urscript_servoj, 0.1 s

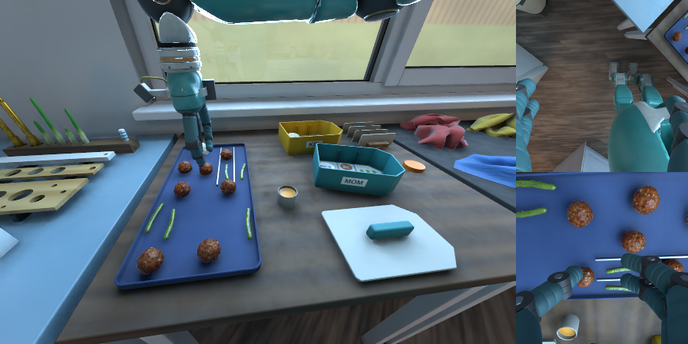R joints 72 56 -64 98 80 -88 94, 474 -209 92, -1 -1 -100, 79 -62 0, 38, tips 0 -28 145, 12 27 146, -12 27 146. L joints 126 88 -74 121 -50 104 -24, 298 239 425, 0 0 -100, 0 -100 0, 126, tips 0 75 145, 12 -74 147, -12 -74 147. Torso joints 477. Base. Head -46 36. Camera 169 -63 267, 57 -58 -58, -72 -70 0
servoj([1.2605, 0.9839, -1.1113, 1.7112, 1.3978, -1.5311, 1.6370]) # right
rq_move(178) # right
set_thumb([0.000, -0.028, 0.145]) # right
set_index([0.012, 0.027, 0.146]) # right
set_middle([-0.012, 0.027, 0.146]) # right
servoj([2.2060, 1.5338, -1.2928, 2.1149, -0.8710, 1.8100, -0.4176]) # left
rq_move(0) # left
set_thumb([0.000, 0.075, 0.145]) # left
set_index([0.012, -0.074, 0.147]) # left
set_middle([-0.012, -0.074, 0.147]) # left
set_torso([0.477])
set_base([0.000, 0.000, 0.0000])
set_head([-0.7991, 0.6219])

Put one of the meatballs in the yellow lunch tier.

servoj([1.2927, 0.8825, -1.1216, 1.6749, 1.3768, -1.5544, 1.7087]) # right
set_thumb([0.000, -0.029, 0.145]) # right
set_index([0.012, 0.028, 0.147]) # right
servoj([2.2040, 1.5325, -1.2941, 2.1146, -0.8718, 1.8083, -0.4179]) # left
set_base([0.000, 0.000, -0.0003])
